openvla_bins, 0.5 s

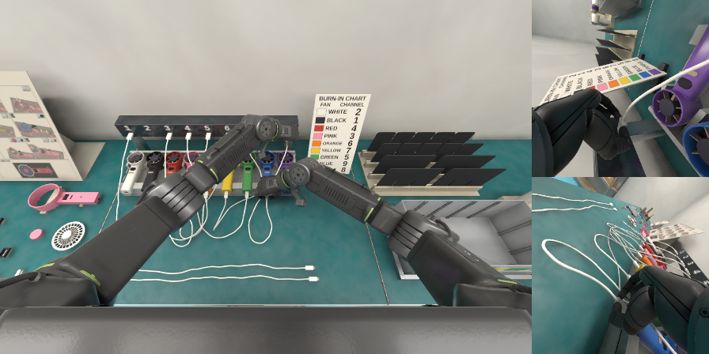R 2 71 732, -5 44 90, -100 -1 -5, 3, tips 16 28 91, 15 48 92, 6 38 52, -8 36 47, -18 35 43. L 76 -139 760, 3 -8 100, -100 1 3, 5, tips 15 -26 90, 15 -50 92, 6 -38 53, -9 -36 47, -18 -35 43. Base. Head 0 56. Camera 695, 0 -56 -83

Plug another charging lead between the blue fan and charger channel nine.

128 128 128 128 128 128 1 129 134 125 129 124 124 128 128 128 128 128 128 128 128 128 128 128 128 128 128 128 0 128 123 125 129 133 125 128 128 128 128 128 128 128 128 128 128 128 128 128 128
